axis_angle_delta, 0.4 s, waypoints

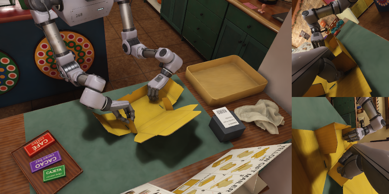R 573 -126 59, 62 14 -77, -25 97 -2, 0, tips 14 44 122, 21 58 127, 5 55 127, -11 53 123, -28 44 107. L 500 93 23, 17 -20 -97, 7 98 -19, 0, tips 11 -41 123, 21 -52 126, 5 -55 127, -11 -47 122, -28 -49 110. Base. Camera 1093 -499 888, -51 47 -72, 63 77 5

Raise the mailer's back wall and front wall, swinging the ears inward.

right position: -2.1 -0.3 -2.4; rotation: -0.15 0.96 -0.23 9.6; thumb: 0.2 0.8 -0.3; index: -0.1 -1.1 -0.4; middle: 0.0 -0.7 -0.3; ring: 0.0 -0.3 -0.1; little: -0.1 0.5 0.2
left position: -0.3 0.0 -0.7; rotation: 0.10 0.23 -0.97 0.2; thumb: 0.3 -1.1 -0.4; index: -0.1 1.3 -0.5; middle: 0.0 0.6 -0.3; ring: 0.0 -0.2 0.0; little: 0.0 -0.1 0.0
base: 0.1 0.0 0.0
